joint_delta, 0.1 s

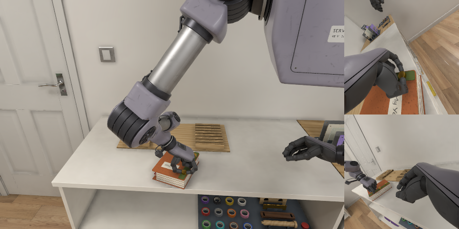R joints -35 -5 117 70 -66 -31, 212 -16 194, -19 83 -53, 92 34 20, 4, tips 15 37 125, 21 57 125, 5 57 125, -12 57 122, -30 58 110. L joints -30 33 98 72 -59 -89, 197 344 52, 0 0 -100, -27 96 0, 8, tips 17 -29 108, 22 -59 110, 5 -46 62, -12 -43 55, -28 -41 50. Torso joints 753. Base. Camera -503 195 690, 85 24 -46, 26 -97 -2

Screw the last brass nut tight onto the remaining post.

Rt500500500i500500500m500499500r500500500l500500500 L519496490496452455492t502489496i499511494m500500500r500500500l500500500
